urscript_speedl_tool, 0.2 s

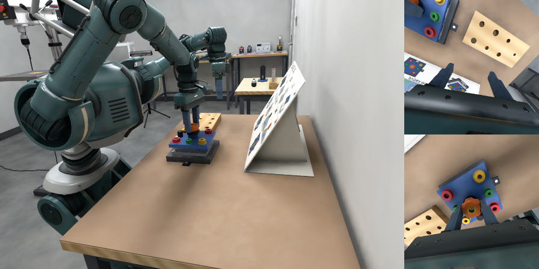R -55 295 823, 0 100 0, -52 0 -86, 40. L 50 227 992, 0 100 0, 0 0 100, 80. Base. Camera 395, -3 37 93, 100 7 0

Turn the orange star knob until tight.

speedl(in_tool([0.001, 0.001, 0.001, -0.01, -0.02, 1.90]), a=5) # right
rq_move(134) # right
speedl(in_tool([0.000, 0.000, 0.000, 0.00, 0.00, 0.00]), a=5) # left
rq_move(69) # left
set_base([0.000, 0.000, 0.00])
